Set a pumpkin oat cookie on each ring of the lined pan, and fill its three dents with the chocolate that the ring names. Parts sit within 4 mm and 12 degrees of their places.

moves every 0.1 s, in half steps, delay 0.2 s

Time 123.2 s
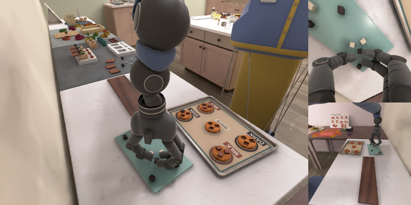C535 R497601325500600500596500472013t500482658i515517660m485516660e502484430

R502504501
R502500501
R503498499
Rt500504500i500495499m500496500
Rt500505500
Ri500495500m500495500
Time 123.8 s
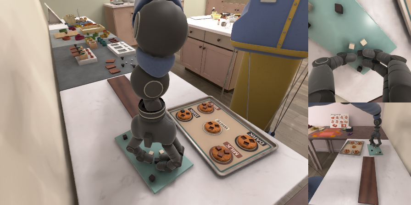C535 R497603325500600500596500471013t500482658i515517660m485516660e502485430

Rt500501500i500499500m500495500
Rt500499500i500500499
Rt500500499i500499499m500499500
Rt500502498i500498499
Rt500504498i500497499m500499499
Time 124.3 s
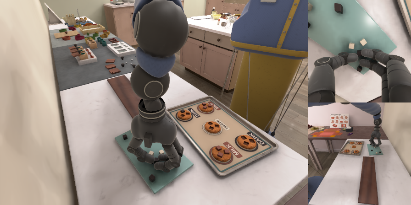C535 R497603325500600500596500471005t500484659i515513660m485509660e502485429

Ri500496499m500499499
Rt500503499
hold
hold
R502488501
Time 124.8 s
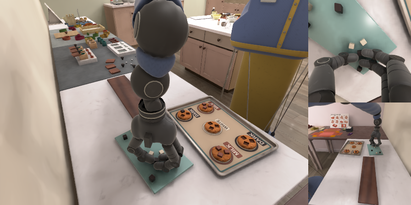C535 R497603325500600500596500471004t500485658i515513661m485509659e502485429

R504476502
R505460504e502478501
R509454510e502458505
R523454533e490448524
R538464559e471462549
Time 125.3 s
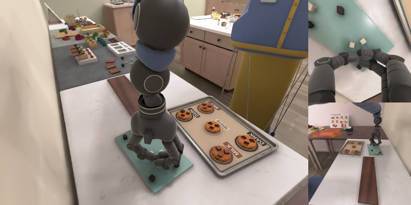C535 R497598325500600500596500471004t500485659i515513661m485509659e502479431

R550478579e462476560
R555492587
R557496588
R559498587
R560498590i500495497e467502560
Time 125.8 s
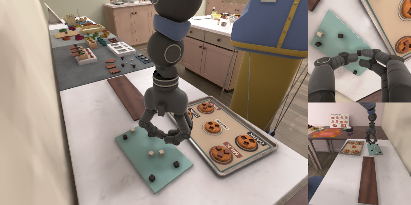C535 R507592343499600499596501471004t500485659i515513661m485509659e492472447

R559498589e474496554
R559498589
R558502586
R549510574
R540518560
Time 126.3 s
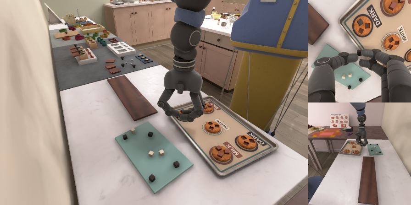C535 R520592363499600499596501471004t500485659i515513660m485509659e486470459

R526526537
R515526517e494516504
R507516505
hold
hold
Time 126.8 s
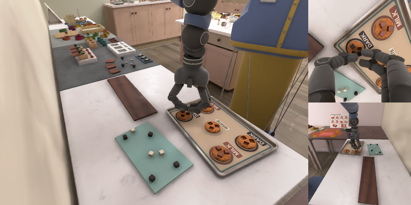C535 R529598377500600500596500471004t500485659i515513660m485509659e482474466

hold
R502500501
R500504500500502500500
R500508500
R502510501
R504510502
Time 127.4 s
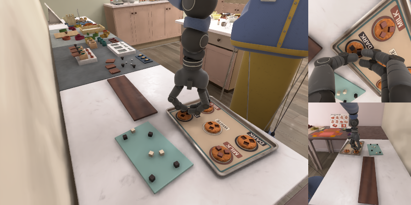C535 R528599377500600500596500470004t500485659i515513660m485509659e482475466

R504508502
R504508500
R504506500
R502504501
R502500501
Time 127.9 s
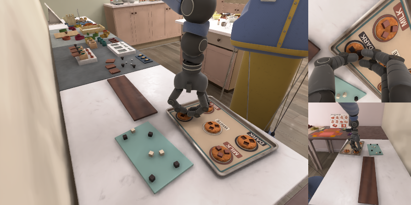C535 R528602377500600500596500470004t500485659i515513660m485509659e482477465

hold
hold
Rt500502499i500496498
Rt500501500i500499500
Rt500499500i500501500m500501500
Rt500497500i500503500m500503500
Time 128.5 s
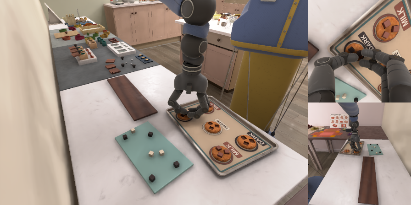C535 R528603377500600500596500470004t500485659i515513660m485509659e482477465

Rt500496500i500504500m500504500
Rt500498500i500503500m500506501
Rm500505501
hold
R502494501
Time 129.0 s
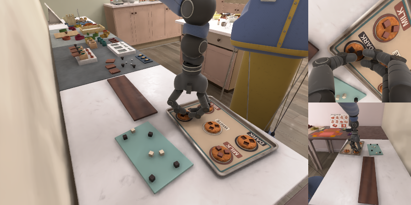C535 R528603377500600500596500470012t500482659i515517661m485515660e482477465

R502486501500502500500
R501476498500506500500
R492464493500508500500
R476462484500510500500
R455470468500510500500e506482496
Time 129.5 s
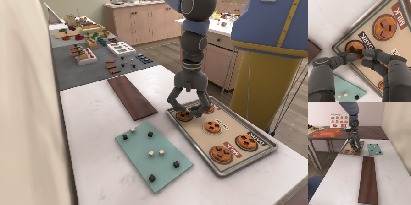C535 R528599376500600500594500467012t500482659i515517661m485516660e482475466

R434482456500510500500e507490488
R417488444499510502500
R410494439499510502500
R408498439499510502500
R414500441499510502500e516508461
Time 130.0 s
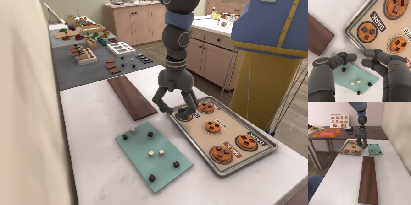C535 R510594364500600500591500459012t500482659i515517661m485516660e483473463

R426504448499510502500
R443508459499510502500
R464514477499510502500
R484516487
R498512495
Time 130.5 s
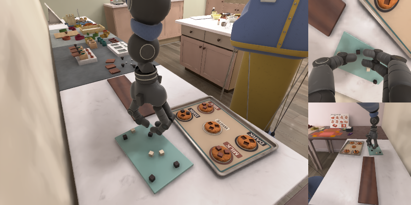C535 R492596352501600500587499450012t500482659i515517661m485516660e487476455

R501502498499502502500
hold
R504496502499500502500
hold
hold
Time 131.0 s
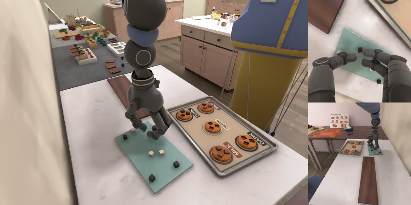C535 R491598352500600500586500449012t500482659i515517661m485516660e487477455

R502506501500504500500
R502516501500508500500
R501520503
R502514501
R504510502
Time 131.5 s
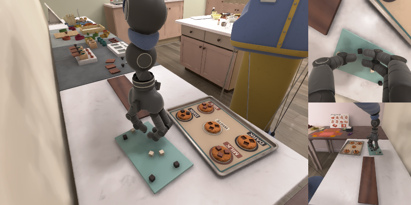C535 R491601352500600500584500446012t500482659i515517661m485516660e486479455

R504506500
hold
hold
Rt500505499i500495499m500496500
Rt500506499i500494499m500495500
Rt500505500m500495500
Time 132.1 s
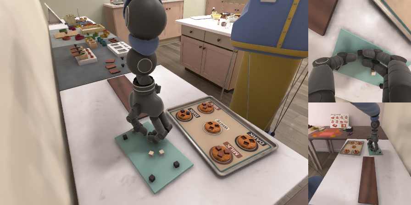C535 R491603352500600500584500446012t500482659i515517661m485516660e486480454

Rt500499500i500499500m500495500
Ri500500499m500495500
Rt500501499i500498499m500500499
Rt500504499i500497499m500500499
hold
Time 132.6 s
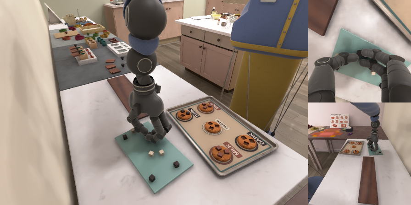C535 R491603352500600500584500446004t500485659i515514660m485508660e486480454

Rt500503498i500496498
Rt500503498m500499500
Ri500495498
hold
hold
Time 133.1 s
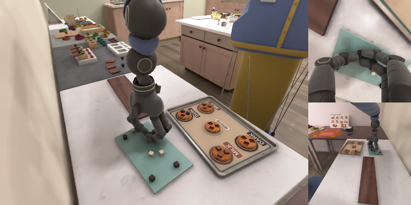C535 R491603352500600500584500446003t500486659i515514661m485509659e486480454

R502488501
R502476501
R506462502500502500500
R512454507500506500500
R533454524500510500500e494476519
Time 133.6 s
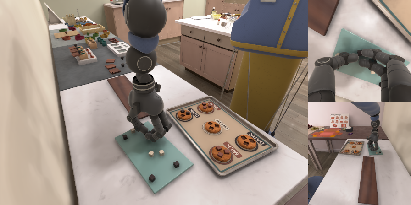C535 R491600352500600500584500446003t500486659i515514661m485508659e486478455

R557462541500510500500e496458526
R574478552500512500500e496458526
R582490558502512501500e493476527
R585498561503512499500e488498530
R582502559501512498500e486510529
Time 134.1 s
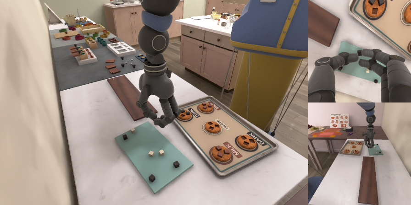C535 R501592359499600499580500440003t500486659i515514661m485508659e485470461

R572510551501512498500e490512520
R559518541501512498500
R537526526501510498500
R519524512501508498500
R509516504
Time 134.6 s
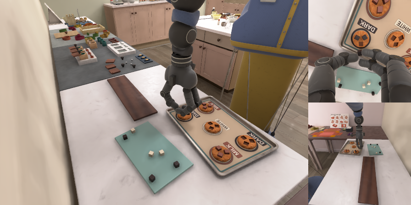C535 R521595374499600499572500431003t500486659i515514661m485508659e482472468

hold
hold
hold
R502500501500502500500
R500504500
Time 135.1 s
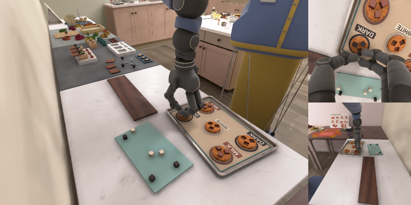C535 R522598375500600500570500429003t500486659i515514661m485508659e482473467

R502508501500502500500
R502510501
R502510501
R502508501
R502506501
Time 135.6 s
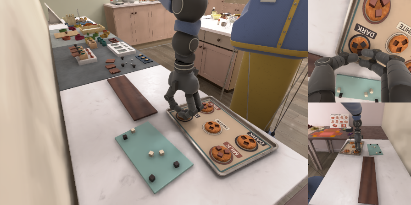C535 R522601375500600500569500428003t500486659i515514661m485508659e481475467

R502506501
hold
R504500500
hold
hold
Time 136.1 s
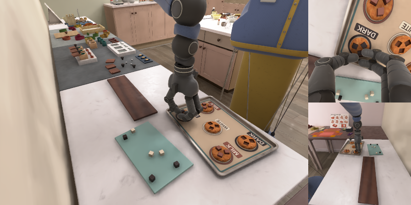C535 R522603375500600500569500428003t500486659i515514661m485508659e481476467

R502498501t500502499i500495497
Rt500501500i500497499
Rt500499500i500501500
Rt500498500i500502500m500502500
Rt500497500i500504500m500504500
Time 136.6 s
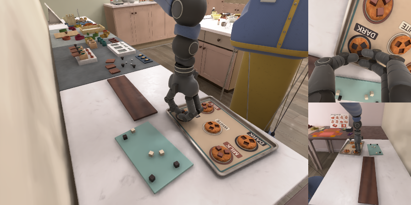C535 R522603375500600500569500428003t500486659i515514661m485508659e481476467

Rt500497500i500503500m500507501
Rm500506501
Ri500500499
Rm500502500
R502492501500502500500
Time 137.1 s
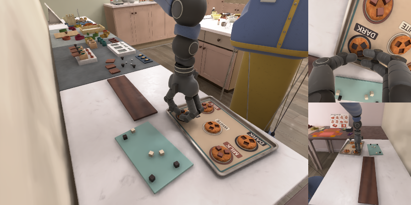C535 R522603375500600500569500428012t500482659i515517661m485515660e481477467

R502482501500506500500m500501500
R495470496500510500500
R486460492502514501500
R466462484502516501500e501484503
R442472472500516500500e503488499
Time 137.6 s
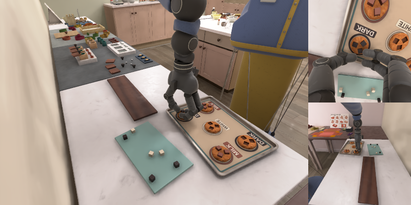C535 R520598374500600500564500424012t500482659i515517660m485516660e481474468

R427486468500516500500e502498496
R421494465499518502500e502510490
R421498465499518502500e503510486
R422498464499518502500
R422496464499516502500
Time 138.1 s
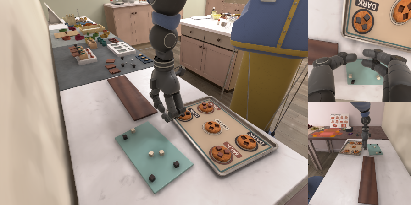C535 R502594366500600500552500414012t500482659i515517660m485516660e482473466

R421496465499516502500
R421498465499516502500
R422498464499518502500e513514464
R426500465499518502500e514510465
R432504470499516502500
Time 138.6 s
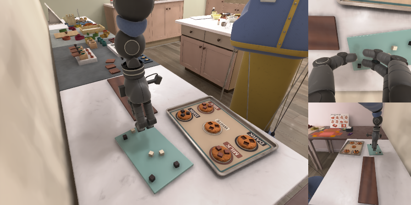C535 R481594356501600500538500408012t500482659i515517660m485516660e484476460

R451512478499514502500
R470518488499512502500
R488514493499508502500
hold
hold
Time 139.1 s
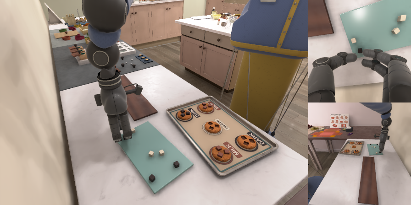C535 R469598351501600500527500404012t500482659i515517660m485516660e487480454

R504498502
hold
hold
R504508502499502502500
R504516502
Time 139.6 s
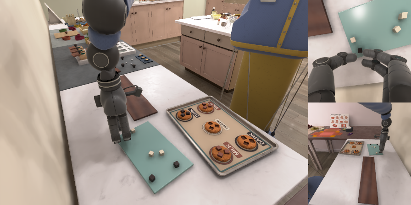C535 R469598351500600500527500404012t500482659i515517660m485516660e486480454

R504518502500502500500
R503514499
R503510499
R502504501
hold
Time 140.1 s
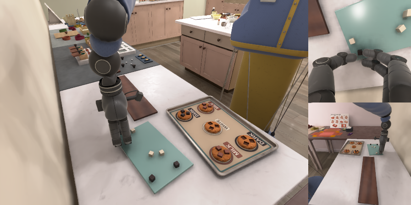C535 R469603351500600500525500403012t500482659i515517660m485516660e486483454

R504498502t500505500i500496500m500496500
Ri500495500m500495500
Rt500505500m500495500
R502496501t500499500i500499500m500495500
Rt500499499i500500499m500495500
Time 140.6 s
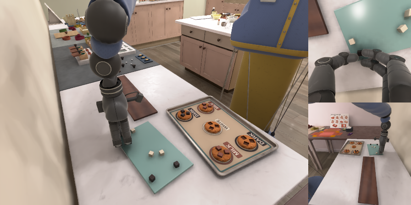C535 R469603351500600500525500403005t500486659i515514661m485512660e486483454

Rt500501499i500498499m500500499
Rt500504498i500497499m500500499
Rm500500499
hold
Ri500496498
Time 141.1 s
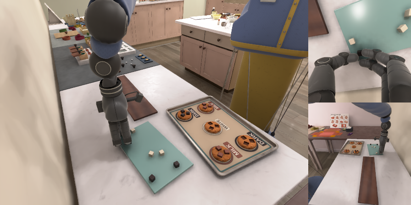C535 R469603351500600500525500403004t500486659i515514661m485509659e486483454

hold
hold
R502488501
R504476502
R506460500
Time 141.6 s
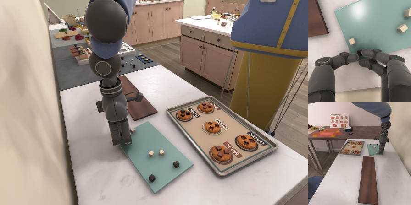C535 R469603351500600500525500403003t500486659i515514661m485509659e486483454

R515452500
R541454495e506474496
R570464494502502501500e512466487
R596476492e515462485
R609488493500502500500e511480483
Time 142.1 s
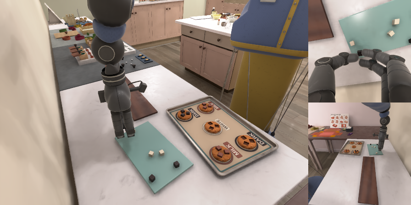C535 R476593351500600500525500403003t500486659i515514661m485509659e487475455

R611498494e509496484
R611500494e510502480
R611500494501502498500
R611496492
R611496492
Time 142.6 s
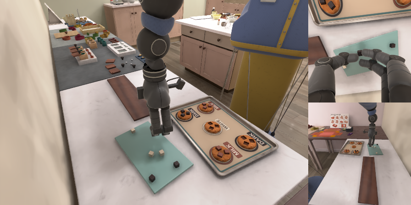C535 R504592349499600499524500403003t500486659i515514661m485509659e490471451

R611498492e525488460
R614498491501502498500e533470455
R611494492e534478454
R611496494e528500458
R611498494e526508459
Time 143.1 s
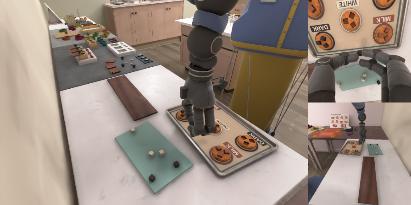C535 R533592347499600500522500402003t500486659i515514661m485509659e497467441

R611500494500502500500e530512454
R610500491e533512451
R594510493e532516455
R573520495
R545526497501502498500
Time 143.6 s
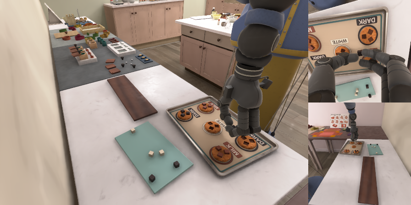C535 R560593345499600500521500402003t500486659i515514661m485509659e505469430

R520524498
R507514499
hold
hold
hold
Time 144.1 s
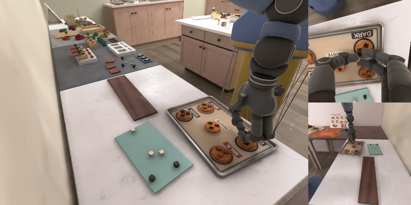C535 R566598345500600500520500402003t500486659i515514661m485509659e507473426

R502498501
R502504501500502500500
R503508503500506500500
R504510502t500503499i500495497
R504510502
R504510502
R502508501
